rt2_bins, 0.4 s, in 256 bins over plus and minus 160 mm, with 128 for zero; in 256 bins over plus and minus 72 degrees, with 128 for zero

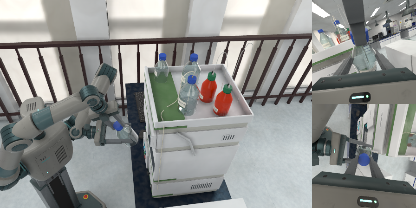R 458 220 1719, 16 38 -91, 69 62 38, 41. L 486 261 1645, 78 62 -1, 61 -77 -21, 82. Camera 1038 -315 2625, -40 59 -70, 80 60 5

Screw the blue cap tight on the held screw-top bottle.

0 126 129 126 128 128 130 199 128 128 128 128 128 128 112
